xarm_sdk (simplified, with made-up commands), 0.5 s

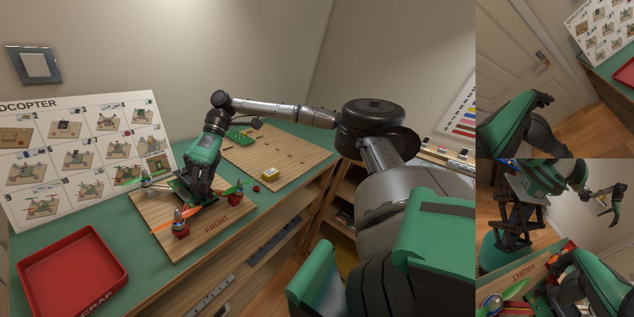R 443 -315 967, -4 9 -100, -40 91 10, 16, tips 16 32 124, 23 62 125, 6 63 125, -10 43 56, -22 42 51. L 431 286 1086, 1 0 -100, -100 1 -1, 96, tips 15 12 123, 21 -106 124, 4 -106 125, -13 -107 122, -28 -104 102. Base. Head -46 26. Camera 126 -66 1305, 56 -64 -52, -71 -70 10
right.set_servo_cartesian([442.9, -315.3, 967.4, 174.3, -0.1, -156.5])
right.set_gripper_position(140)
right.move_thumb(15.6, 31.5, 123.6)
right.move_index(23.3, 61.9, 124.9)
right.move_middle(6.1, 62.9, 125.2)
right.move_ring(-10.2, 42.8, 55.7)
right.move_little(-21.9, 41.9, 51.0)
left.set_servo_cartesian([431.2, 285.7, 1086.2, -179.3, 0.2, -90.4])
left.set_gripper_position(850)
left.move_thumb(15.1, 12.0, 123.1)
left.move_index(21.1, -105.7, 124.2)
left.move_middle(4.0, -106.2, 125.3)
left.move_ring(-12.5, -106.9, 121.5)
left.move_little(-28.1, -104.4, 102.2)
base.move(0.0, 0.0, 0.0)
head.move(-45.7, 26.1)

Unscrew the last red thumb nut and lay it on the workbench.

right.set_servo_cartesian([442.9, -313.7, 973.9, 174.8, -0.6, -193.1])
right.set_gripper_position(179)
right.move_thumb(15.6, 28.8, 124.0)
right.move_index(23.2, 64.5, 125.1)
right.move_middle(6.2, 65.5, 125.5)
right.move_ring(-10.3, 43.1, 55.3)
right.move_little(-21.3, 41.2, 51.3)
left.set_servo_cartesian([431.9, 286.3, 1085.7, -179.4, 0.2, -90.4])
base.move(0.0, 0.2, 0.0)
head.move(-45.6, 26.1)
